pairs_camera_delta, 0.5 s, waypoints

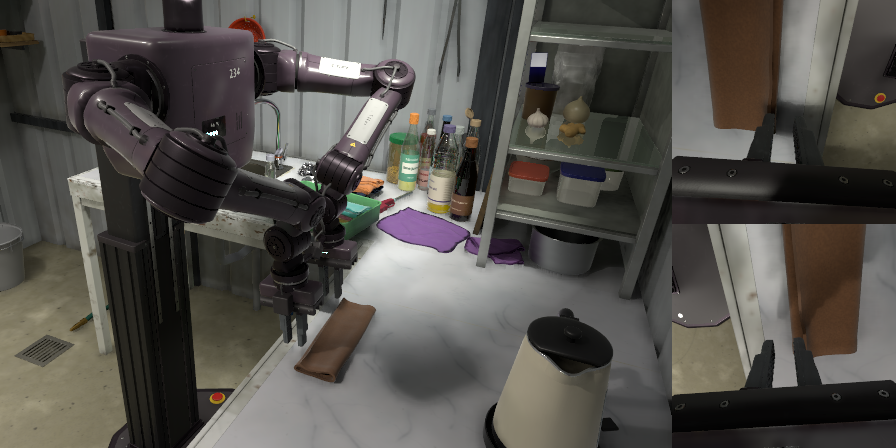R -79 219 1005, 3 92 39, 92 12 -37, 20. L -10 150 1163, 3 92 39, -92 -12 37, 20. Camera 676, 5 -91 -42

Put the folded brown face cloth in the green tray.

R: position x=+16 y=+11 z=-15 rotation rx=+3.1 ry=-29.6 rz=-16.8 grip=+24 | L: position x=+23 y=+2 z=+3 rotation rx=-4.5 ry=+30.3 rz=+12.8 grip=+24
